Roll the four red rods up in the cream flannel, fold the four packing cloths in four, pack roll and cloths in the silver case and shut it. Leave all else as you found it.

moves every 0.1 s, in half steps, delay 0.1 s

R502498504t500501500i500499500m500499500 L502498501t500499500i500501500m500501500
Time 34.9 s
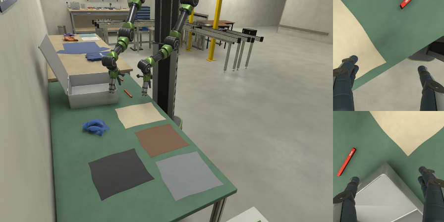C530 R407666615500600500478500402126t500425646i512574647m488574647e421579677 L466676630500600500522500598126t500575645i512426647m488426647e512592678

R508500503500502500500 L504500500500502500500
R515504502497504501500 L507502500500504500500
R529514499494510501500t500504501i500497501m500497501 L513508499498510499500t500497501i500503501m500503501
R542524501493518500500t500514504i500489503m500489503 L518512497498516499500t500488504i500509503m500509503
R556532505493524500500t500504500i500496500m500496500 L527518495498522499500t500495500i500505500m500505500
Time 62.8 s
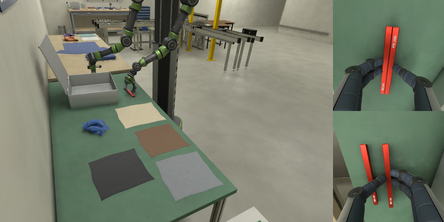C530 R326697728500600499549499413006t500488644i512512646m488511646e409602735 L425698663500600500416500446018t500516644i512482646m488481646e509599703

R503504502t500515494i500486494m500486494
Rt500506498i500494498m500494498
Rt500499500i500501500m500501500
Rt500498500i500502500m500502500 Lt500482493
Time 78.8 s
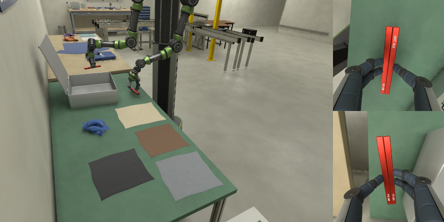C530 R326663729500600500565500424018t500482645i512517646m488518646e421605738 L436691661500600500424500434018t500517645i512482646m488482646e522604708

R549464460500458500500 L554492494500482500500
R554474451500456500500 L557490491500480500500
R560484443500454500500 L560490491500478500500
R562492440500456500500 L562490492500478500500
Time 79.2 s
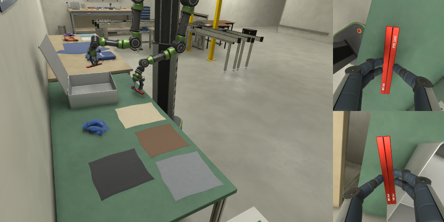C530 R334659721500600500582500443018t500482645i512517646m488518646e430606740 L445689659500600500432500426018t500517645i512482646m488482646e529605711

R565496435498456499500t500518493 L562490492500478500500
R570498431498456499500 L563490490500478500500
R573498425497454501500 L563490490498478499500
R576498420497454501500 L563488490498478499500
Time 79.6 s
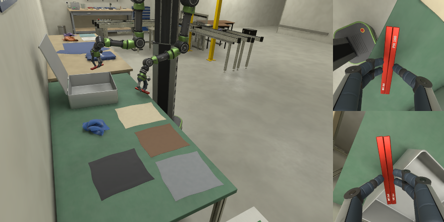C530 R345658710500600500594500466018t500482645i512517646m488517646e438607743 L455688658499600500442500418018t500517645i512482646m488482646e537606714

R578498417500454500500 L563488490500478500500
R579498415500456500500 L564490493500478500500
R580500414498456499500 L562490492500478500500
R579500415498456499500 L559490492500478500500
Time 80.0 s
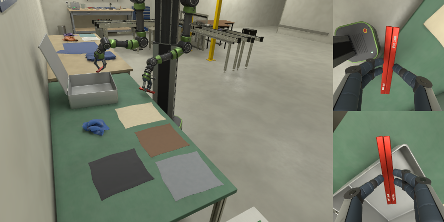C530 R358658695500600500600500491018t500482645i512517646m488517646e443606748 L465686656499600500453500412018t500517645i512482646m488482646e543607718

R577498416498458499500 L557490491500478500500
R574498417498460499500 L553492491500480500500
R571498422498462499500 L552492493499482497500
R567500427498464499500 L545492493498484499500
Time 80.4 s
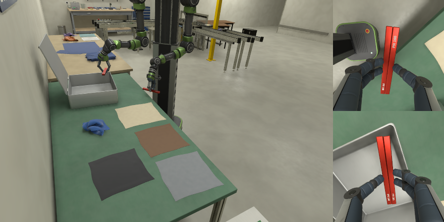C530 R370659681500600500599500515018t500482645i512517646m488517646e443606751 L474685654499600500464500407018t500517645i512482646m488482646e547606721

R560500434498468499500 L541492495498486499500
R554498440498472499500 L537494497500486500500
R546498449498476499500 L533494497500488500500
R539498456498480499500 L527496498500490500500
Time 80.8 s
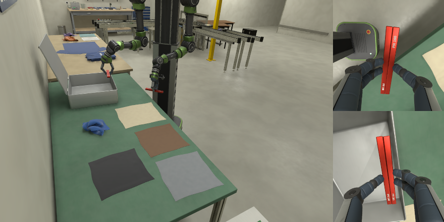C530 R380659671500600500595500532018t500482645i512517646m488517646e441606750 L481684653500600500472500404018t500517645i512482646m488482646e550606724

R529498469500486500500 L520496498t500482492
R520498480500490500500 L513496499500496500500
hold
R507498497
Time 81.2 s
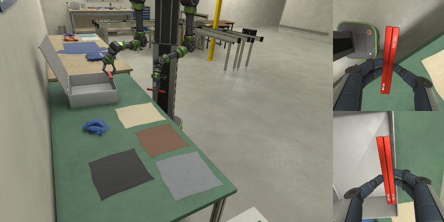C530 R384659666500600500592500538018t500482645i512517646m488517646e440606749 L483684653499600500475500403018t500517645i512482646m488482646e551606725

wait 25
Rm500483493
hold
hold
hold
hold
hold
hold
hold
hold
hold
hold
hold
hold
hold
hold
hold
hold
hold
hold
B501501499
B501503497
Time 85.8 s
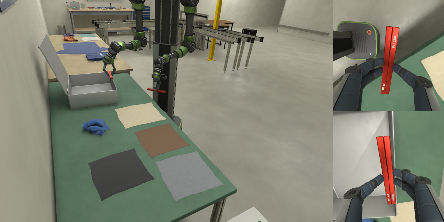C530 R384659666501600500592499539018t500482645i512517646m488517646e440606749 L483684653500600500475500403018t500517645i512482646m488482646e551606724

B502504496
B503505495
B504507494
B504508492
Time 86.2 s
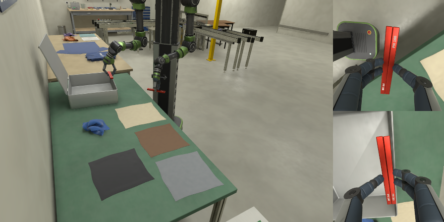C530 R384659666501600500593499537018t500482645i512517646m488517646e442606749 L483684652500600500474500404018t500517645i512482646m488482646e553606722

B504508492
B504508491
B504509491
B505509491
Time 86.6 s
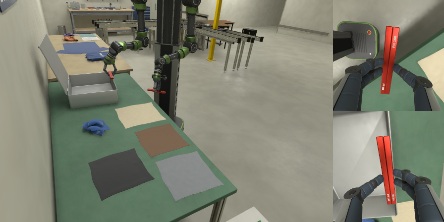C530 R385659666501600500594499535018t500482645i512517646m488517646e445606747 L484684649500600500471500404018t500517645i512482646m488482646e555606718

B505509491
B505509491
B504508491
B504508492
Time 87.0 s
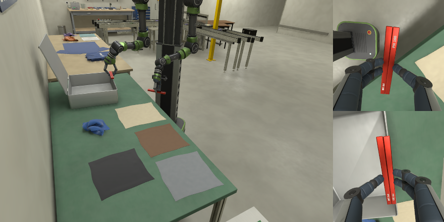C530 R387659666501600500595499532018t500482645i512517646m488517646e448606746 L485684647500600500469500405018t500517645i512482646m488482646e557606713

B504507493
B503506494
B502504495
B502504497
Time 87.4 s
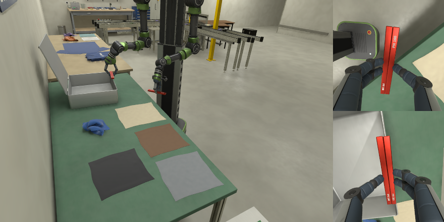C530 R387659667501600500595499530018t500482645i512517646m488517646e450606745 L485684645500600500467500406018t500517645i512482646m488482646e559606710

L501498503 B501503498
hold
B500500499
B501501498
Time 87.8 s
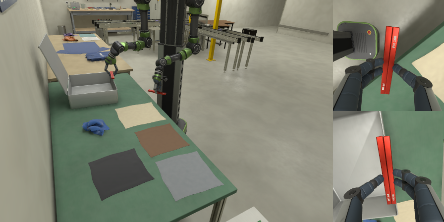C530 R388659666501600500595499530018t500482645i512517646m488517646e451606745 L486684644500600500466500406018t500517645i512482646m488482646e560606709

B502503497
B503505496
B503506494
B504507493
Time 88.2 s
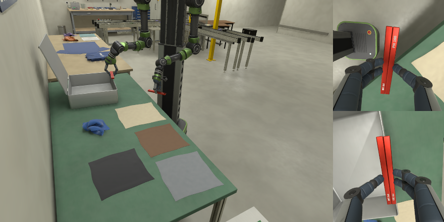C530 R388659667501600500596499529018t500482645i512517646m488517646e452606744 L485684643500600500465500406018t500517645i512482646m488482646e561606707

B504508492
B504508492
R501498503 B504509491
B505509491
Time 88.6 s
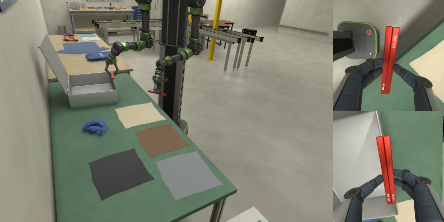C530 R389659667501600500596499527018t500482645i512517646m488517646e455606742 L486684641500600500463500407018t500517645i512482646m488482646e563606703

B505509491
B505509491
B504509491
B504508492
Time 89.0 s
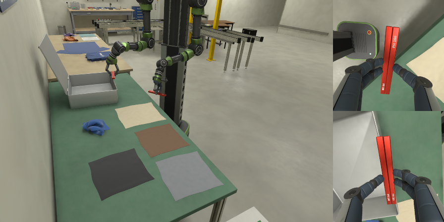C530 R390659667501600500597499524018t500482645i512517646m488517646e458606740 L486684638500600500460500408018t500517645i512482646m488482646e565606698

B504507493
B503506494
B502505495
B502503496
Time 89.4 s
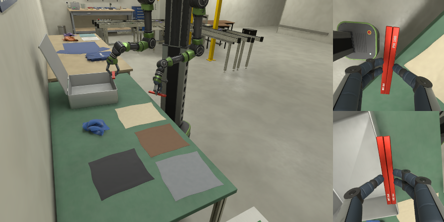C530 R391659667501600500598499522018t500482645i512517646m488517646e461606739 L487684636500600500458500409018t500517645i512482646m488482646e566606695

B502502497
hold
hold
B500502499
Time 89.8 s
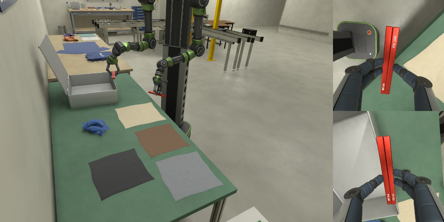C530 R391659667501600500598499521018t500482645i512517646m488517646e461606739 L486684636500600500458500409018t500517645i512482646m488482646e566606694

B501504497
B503505495
B503505494
B504507493
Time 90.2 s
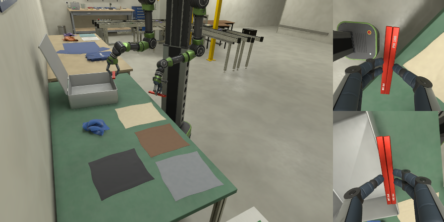C530 R392659667501600500598499520018t500482645i512517646m488517646e463606738 L487684635500600500457500410018t500517645i512482646m488482646e567606692

B504508492
B504508492
B504508492
B505509491
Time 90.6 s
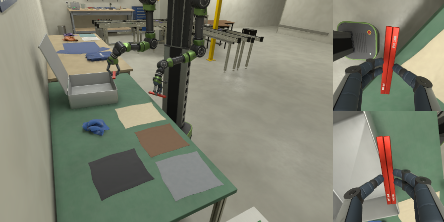C530 R392659667501600500598499518018t500482645i512517646m488517646e465606736 L487684632500600500455500411018t500517645i512482646m488482646e569606687

B505509490
B505509491
B504509492
B504508492
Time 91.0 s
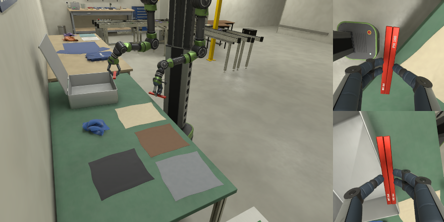C530 R394659667501600500599499515018t500482645i512517646m488517646e468606734 L487684630500600500452500412018t500517645i512482646m488482646e570606682

B504507493
B503506494
B502505495
B502504496
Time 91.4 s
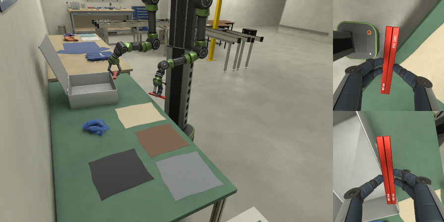C530 R395659667501600500599499513018t500482645i512517646m488517646e470606733 L487684628500600500450500413018t500517645i512482646m488482646e571606679

B502502497
hold
B500501499
B501502499
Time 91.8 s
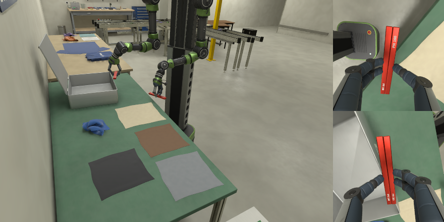C530 R395659667501600500599499512018t500482645i512517646m488517646e471606732 L487684627500600500450500414018t500517645i512482646m488482646e572606678

Lm500515494 B502503497
B502504496
B502506494
B503507493
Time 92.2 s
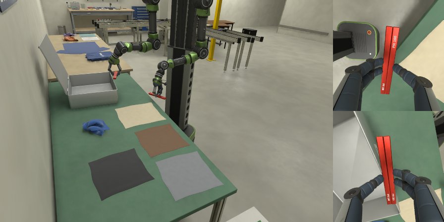C530 R395659667501600500599499511018t500482645i512517646m488517646e472606731 L487684626500600500449500414018t500517645i512482646m488482646e572606676

B504508492
B505509492
B505509491
B505509491
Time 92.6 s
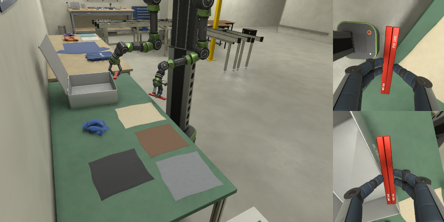C530 R396659666501600500600499509018t500482645i512517646m488517646e475606729 L487684624500600500447500415018t500517645i512482646m488482646e573606671

B505509491
B504509491
B504508491
B504508492
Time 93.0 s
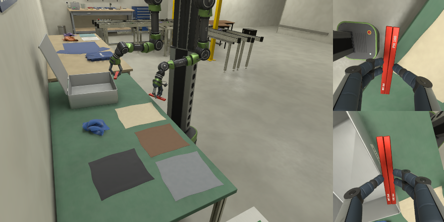C530 R397659666501600500600499506018t500482645i512517646m488517646e478606727 L487684621500600500445500417018t500517645i512482646m488482646e575606666

B504507493
B503506494
B503505495
B502504496
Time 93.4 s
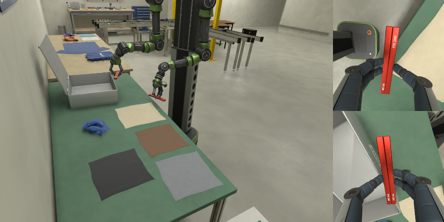C530 R398659666501600500600499504018t500482645i512517646m488517646e480606725 L487684619500600500443500418018t500517645i512482646m488482646e575606663

B501502497
hold
B500501500
B501502499
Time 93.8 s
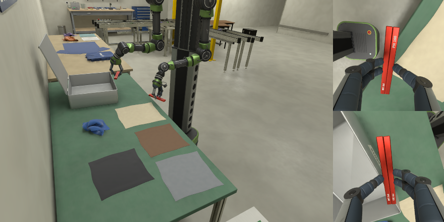C530 R398659666501600500600499503018t500482645i512517646m488517646e480606725 L487684619500600500442500418018t500517645i512482646m488482646e576606662

B502503497
B503504495
B503506494
B503507494
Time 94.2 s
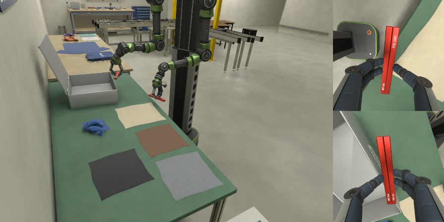C530 R399659666501600500600499502018t500482645i512517646m488517646e481606723 L486684618500600500441500419018t500517645i512482646m488482646e576606659

B504507493
B504508492
B504509491
B504509491
